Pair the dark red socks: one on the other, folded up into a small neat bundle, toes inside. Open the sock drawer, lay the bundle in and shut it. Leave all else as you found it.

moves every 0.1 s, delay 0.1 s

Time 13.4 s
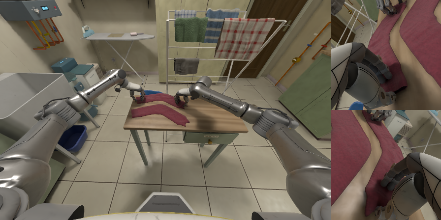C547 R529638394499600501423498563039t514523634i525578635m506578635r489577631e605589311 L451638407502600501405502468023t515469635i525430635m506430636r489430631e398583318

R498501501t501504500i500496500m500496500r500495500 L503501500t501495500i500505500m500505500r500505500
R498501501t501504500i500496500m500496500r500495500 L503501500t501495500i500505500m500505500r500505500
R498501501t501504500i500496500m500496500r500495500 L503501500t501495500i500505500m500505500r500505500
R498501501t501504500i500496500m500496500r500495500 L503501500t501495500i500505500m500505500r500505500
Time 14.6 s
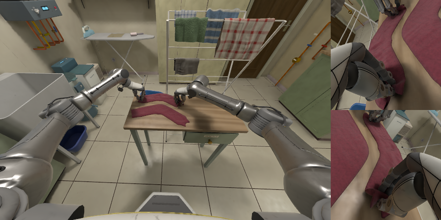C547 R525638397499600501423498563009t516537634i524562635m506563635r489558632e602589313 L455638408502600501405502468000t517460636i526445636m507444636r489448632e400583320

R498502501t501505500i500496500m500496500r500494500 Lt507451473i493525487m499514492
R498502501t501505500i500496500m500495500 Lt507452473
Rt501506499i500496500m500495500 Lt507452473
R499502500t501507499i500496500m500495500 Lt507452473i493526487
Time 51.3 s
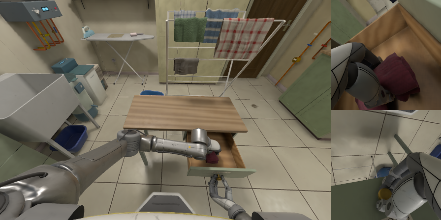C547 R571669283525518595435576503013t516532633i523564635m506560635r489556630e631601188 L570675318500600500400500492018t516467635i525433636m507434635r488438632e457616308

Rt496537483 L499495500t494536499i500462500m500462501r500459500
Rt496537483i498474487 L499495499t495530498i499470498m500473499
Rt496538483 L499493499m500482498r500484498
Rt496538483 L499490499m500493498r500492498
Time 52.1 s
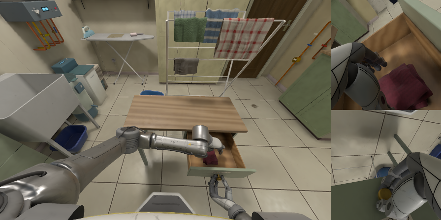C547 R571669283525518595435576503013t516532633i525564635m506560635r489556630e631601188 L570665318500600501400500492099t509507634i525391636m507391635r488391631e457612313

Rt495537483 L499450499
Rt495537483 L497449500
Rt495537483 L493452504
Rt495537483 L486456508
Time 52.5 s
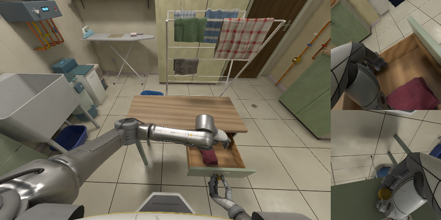C547 R571669283525518595435576503013t516532633i525564635m506560635r489556630e631601188 L569643318500600501400501492100t509507634i525391636m507391635r488391631e456603319

Rt495537483 L478461514
Rt495537483 L474466517
Rt495537483 L478474515
Rt494537483 L485483510
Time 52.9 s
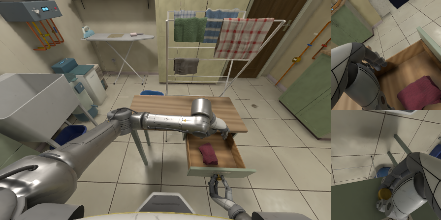C547 R571669283525518595435576503013t516532633i525564635m506560635r489556630e631601188 L561628325501600501400501492100t509507634i525391636m507391635r488391631e448595325

Rt494537483 L492491505
Rt494537483
Rt494537483
Rt494537483
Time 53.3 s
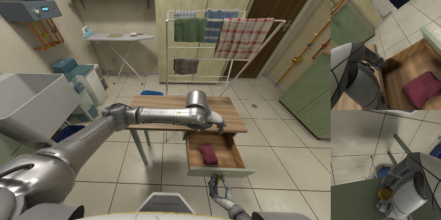C547 R571669283525518595435576503013t516532633i525564635m506560635r489556630e631601188 L558625327500600500400500492100t509507634i525391636m507391635r488391631e447593326

R496500496t494537483
R497500504t494537483
R497499514t494538483
R498499532t494538483i497476488m500495499
R499499547t494538483
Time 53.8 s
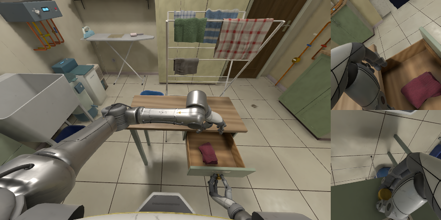C547 R571669287525519595435576502013t516532633i524563635m506559634r489555629e632604194 L558625327500600501400500492100t509507634i525391636m507391635r488391631e447593327

R499499553t494538483i497476488
R499498554t494538483 L499499500
R499498554t494539483e504514549
R500499553t494538483i495477489m500496499e503512549
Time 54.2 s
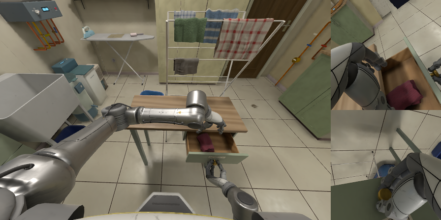C547 R571669308525519595435576502013t516532633i527562635m506559634r489555629e634611212 L558625327500600501400500492100t509507634i525391636m507391635r488391631e447593327

R500499549t494539483e501510544 Le500496502
R500499545t494538483i496476488e499508539
R499498535t494538483e498505531
R498498526t494538483i499475487e498504523
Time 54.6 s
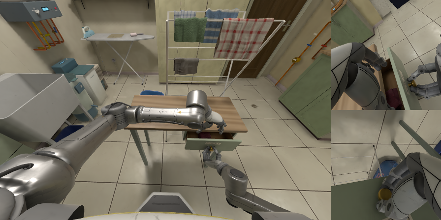C547 R572669327525518595435576502013t516532633i523564635m506559634r489555629e635613227 L558625327500600501400500492100t509507634i525391636m507391635r488391631e447592327

R498498519t494538483e498503517
R498498515t494538483e499502513
R498499511t494538483i497476488e499502510
R498499509t494538483e499502508
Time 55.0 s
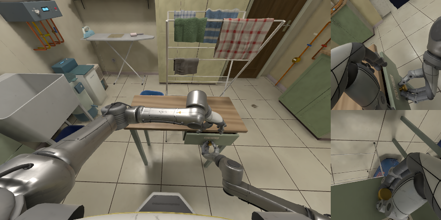C547 R572669333525518595435576502013t516532633i525563635m506559634r489555629e634614231 L558625327500600501400500492100t509507634i525391636m507391635r488391631e447592327

R498499507t494538483e499501507
R498498506t494538483i499475487
R498498506t494538483
Rt494538483
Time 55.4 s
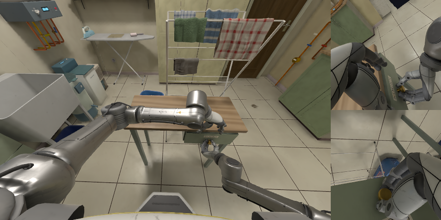C547 R572669335525518595435576502013t516532633i523564635m506559634r489555629e634614233 L558625327500600501400500492100t509507634i525391636m507391635r488391631e446592327

Rt494538483
Rt494538483
Rt494538483
Rt494538483
R499499500500500500500t494538483
Rt494538483
Rt493538483
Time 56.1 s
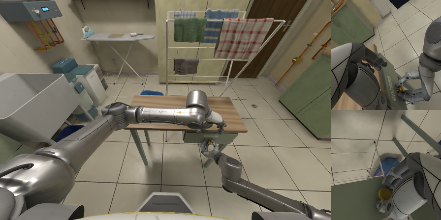C547 R573669335524518595435576502013t516532633i523564635m506559634r489555630e634614233 L558625327500600501400500492100t509507634i525391636m507391635r488391631e446592327

Rt493538483
R499499499500500500500t493538483
Rt493538483
Rt493537483i498474487
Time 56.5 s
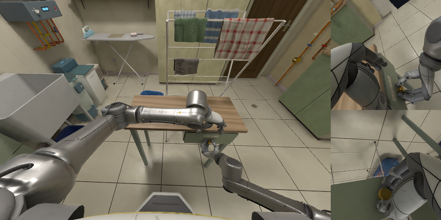C547 R573669335524518596436577502013t516532633i524564635m506560634r489556630e635613232 L558625327500600501400500492100t509507634i525391636m507391635r488391631e447592326

Rt493537483
R499499499500500500500t493537483
Rt493537484i497475488
Rt493537484
Rt493537484
Rt493537484
Rt496521493i498486494m500497499r500501500 L496498499500499500500
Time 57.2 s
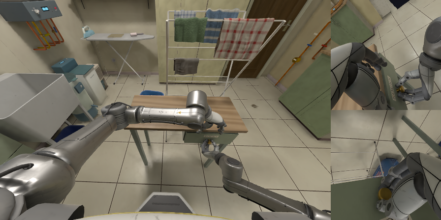C547 R573669335523517596436577502013t516533633i525564635m507560635r489556630e635613232 L558625327500600501400500492100t509507634i525391636m507391635r488391631e447592326

Rt499502500i500499500m500499500r499500500 L488496499500497500500
Rt500499500i500501500m500501500r500501500 L479493500500495500500
L470490500500493500500
Rt500500499i499500499m500502500r501502500 L464488500500491500500
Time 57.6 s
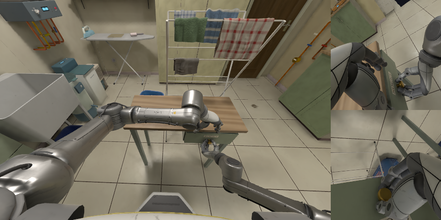C547 R573669335523517596436577502017t515530633i526566635m506560634r489556630e635613232 L550622327500600501401500485100t509507634i525391636m507391635r488391631e439593326

Ri499501499m500502500r500502500 L462488501500491500500
Rt500497500i500504500m500506501r500506500 L462488500500491501500
Rt499493500i500509500m500514500r500514501 L463487500500491501500
R499499498500501500500t498491501i500512501m500520501r500519501 L463488500499491500500
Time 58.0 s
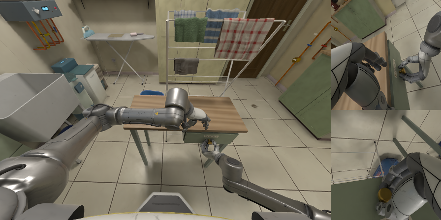C547 R573669335523518596436577502026t515527633i525571635m506567635r489564630e635613232 L534617328500600501404501471100t509507634i525391636m507391635r488391631e426593325

R498499498500502501500t498491501i500512500m500517500r500519501 L462488501499491500500
R497498496499502502500t499493500i500509500r499513501 L465489501500491501500
R497498490t499497500i500504500 L473492500500493501500
R497498481 L483494500500496501500
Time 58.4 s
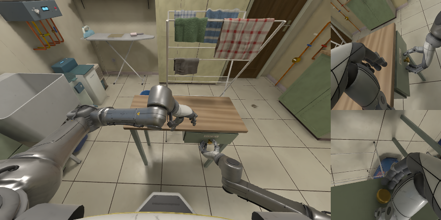C547 R572669333525519595434575502049t513518634i525583635m506584635r489583631e635614231 L520613328501600500409501459100t509507634i525391636m507391635r488391631e414592322

R494495473r500501500 L492497499
R490492468
R488490465
R488491467
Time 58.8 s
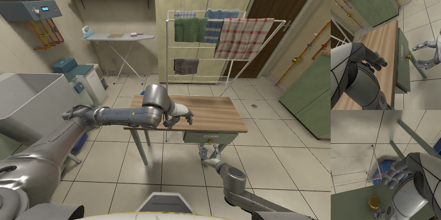C547 R569666320525519595434575502050t513518634i525583635m506584635r488584631e635613221 L518612328500600500409500458100t509507634i525391636m507391635r488391631e412592322

R491493474
R494495483
R497498492
hold
